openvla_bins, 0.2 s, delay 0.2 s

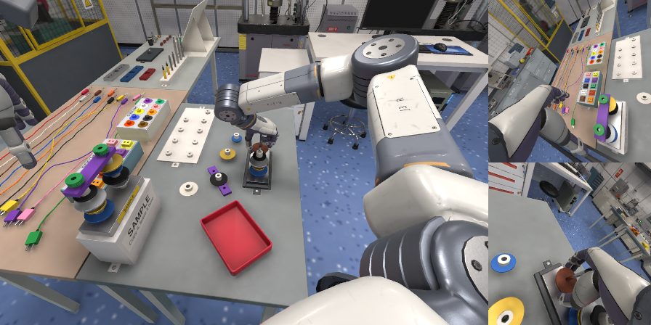R 52 -53 734, 2 71 71, 88 -35 33, 51, tips 15 13 124, 24 79 125, 7 80 125, -10 40 66, -21 39 59. L -327 -37 338, 0 71 70, 58 57 -58, 96, tips 15 12 123, 21 -106 124, 4 -106 125, -13 -107 122, -28 -104 102. Base. Head -36 45. Camera 539, 0 -71 -70

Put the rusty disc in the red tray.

128 126 126 128 128 128 89 128 133 127 128 125 127 128 125 127 128 128 127 128 128 127 128 128 128 128 128 128 255 128 128 128 128 128 128 128 128 128 128 128 128 128 128 128 128 128 128 128 128
